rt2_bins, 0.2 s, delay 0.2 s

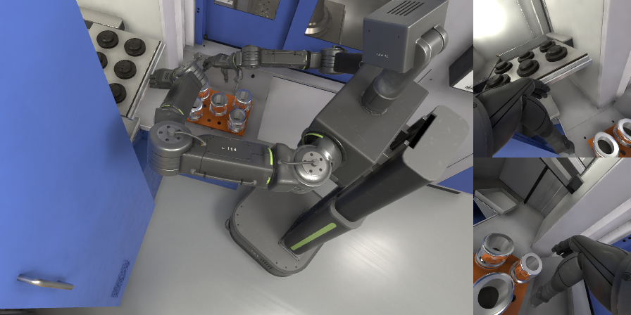R 576 -72 782, 16 4 -99, 94 30 16, 81, tips 13 -10 103, 18 87 105, 3 90 106, -11 90 102, -24 88 86. L 590 143 927, 15 -31 -94, -89 -45 0, 81, tips 12 15 101, 17 -94 101, 3 -88 104, -11 -93 100, -24 -92 82. Base. Camera 62 580 1872, 18 -37 -91, -75 -65 11

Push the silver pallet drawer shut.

0 128 128 128 128 128 128 0 128 128 128 128 129 128 128 128 128 128 128 128 128 128 128 152 140 128 128 128 128 0 128 128 128 128 128 128 128 127 128 129 127 128 128 128 128 128 128 128
